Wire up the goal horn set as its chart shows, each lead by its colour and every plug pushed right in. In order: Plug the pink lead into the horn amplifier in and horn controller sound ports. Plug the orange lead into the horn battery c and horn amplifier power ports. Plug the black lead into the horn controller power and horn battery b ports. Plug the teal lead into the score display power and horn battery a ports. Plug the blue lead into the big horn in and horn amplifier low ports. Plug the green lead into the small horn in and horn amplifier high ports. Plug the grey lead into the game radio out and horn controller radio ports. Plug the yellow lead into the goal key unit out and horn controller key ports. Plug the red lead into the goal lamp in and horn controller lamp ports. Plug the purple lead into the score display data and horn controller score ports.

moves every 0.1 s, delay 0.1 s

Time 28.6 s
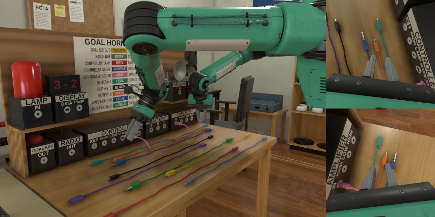C511 R547573570517586547594500466023e614487583 L467571482455587479457500591023e491483410

R508506509500519500500 L493507489500481500500
R507507509500518500500 L493507490500481500500
R505506508500517500500 L492505492500483501500
R504504507500514500500 L493505494500486501500
R503503505500509500500 L496503496500491500500
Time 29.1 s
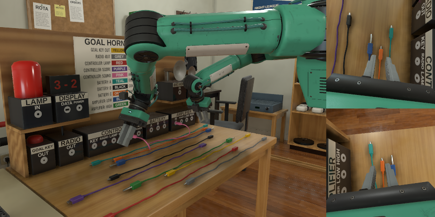C511 R550576574532587539578500437023e614492582 L462575478464587465430500572023e491487413

R502501502500504500500 L499501498500496500500
R501499501
hold
hold
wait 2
R500499500
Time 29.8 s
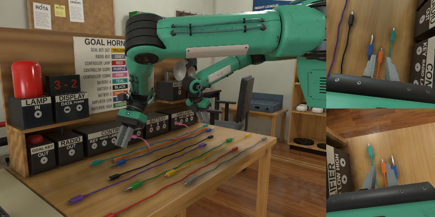C511 R550577575534586537574499433023e613494582 L461576477466587463426500567023e491489413

hold
R501499500
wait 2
R503505500500501501500 L500505498
R504512499e498505498 L498512497
R505517499500501500500 L497517497
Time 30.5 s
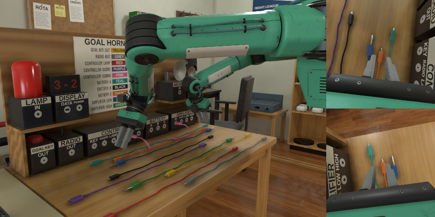C511 R551579576534587537574500433023e613494582 L461578476466587463426500567023e491489413

R504516499 L497517497500501500500
R503515499 L498515498
R502512499 L500512499
R502509499 L501508500
R501507500 L501506499
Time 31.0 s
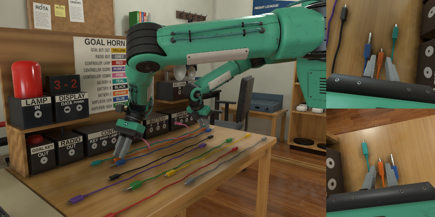C511 R552586575534587537574500432023e613498581 L459586476466587463427500568023e491494415

R501504500 L501503500
hold
R502500500500500500477 L501500500500500500477
hold
hold
